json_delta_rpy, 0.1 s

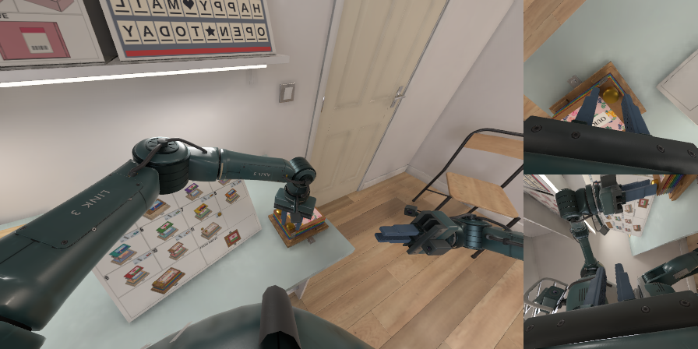R 359 -261 196, -11 99 2, 1 2 -100, 16. L 461 -66 76, -2 1 -100, 34 94 0, 36. Base. Head 4 39. Camera 115 6 556, 78 5 -63, 7 -100 0

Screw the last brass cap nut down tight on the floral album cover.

{"left": {"position": {"x": -7.2, "y": -0.8, "z": 13.8}}}
